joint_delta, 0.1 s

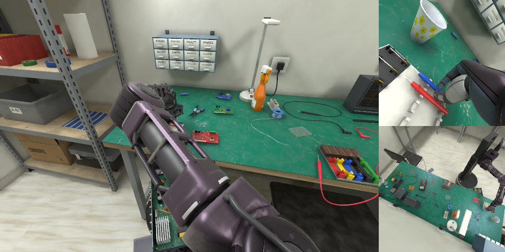R joints 104 12 123 59 -138 -34 13, 524 -534 24, -11 -5 -99, 41 -91 0, 0, tips 12 31 104, 13 47 105, 5 37 57, -8 34 52, -17 33 46. Torso joints 452. Base. Head -54 36. Camera 85 -55 443, 49 -66 -57, -81 -59 0

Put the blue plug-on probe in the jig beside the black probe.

R524494488511499486489500t501512496i502487495m500500498r500500499l500500498 B500500500
